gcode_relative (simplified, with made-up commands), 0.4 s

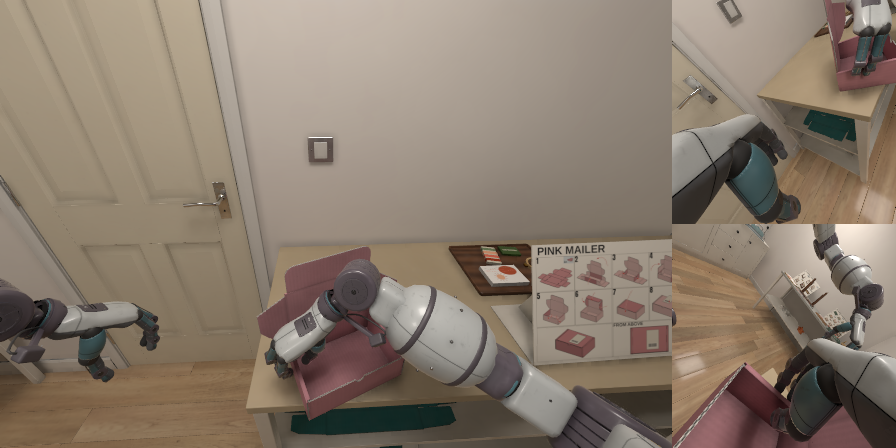R 572 33 879, 20 16 -97, -32 94 9, 22, tips 23 31 153, 35 74 155, 6 73 154. L 609 381 916, -8 3 -100, -82 57 8, 62, tips 21 -17 154, 30 -99 155, 6 -99 155. Base. Camera 210 -11 1456, 85 -11 -52, -13 -99 0

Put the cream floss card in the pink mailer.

T1 G91 G1 X-6.4 Y-71.3 Z36.3 A-2.8 B4.3 C-7.5 S57.0
T1 M100 (thumb) -0.3 -11.7 0.0
T1 M100 (index) -3.1 13.8 -0.1
T1 M100 (middle) 0.0 16.2 -0.4
T2 G91 G1 X0.3 Y2.4 Z-0.2 A0.4 B-0.1 C-0.3 S62.9
